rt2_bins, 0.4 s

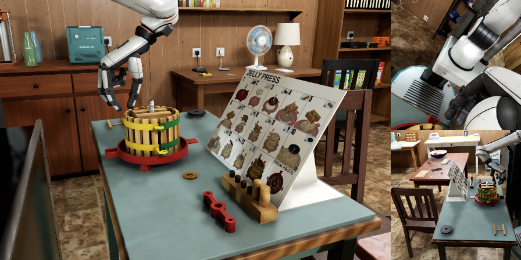R 464 -47 194, 2 1 -100, -99 16 -2, 13, tips 21 49 177, 34 83 178, 9 83 178, -15 58 90, -31 56 80. Base. Camera 225 -959 414, 44 84 -31, 89 -46 0

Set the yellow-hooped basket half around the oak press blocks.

0 128 128 140 128 128 128 232 128 128 128 128 128 128 128 128 128 128 127 130 128 128 130 128 128 128
